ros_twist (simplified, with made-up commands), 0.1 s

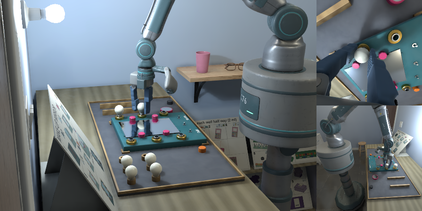R 518 -169 64, 0 0 -100, -74 68 0, 32. Base. Camera 949 1399 663, -28 -90 -34, -96 29 1

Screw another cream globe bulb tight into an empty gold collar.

twist: {linear: {x: 0.010, y: 0.006, z: 0.004}, angular: {x: 0.01, y: 0.00, z: -0.59}}
gripper: {position: 0.030}
cmd_vel: {linear: {x: 0.000, y: 0.000}, angular: {z: 0.00}}
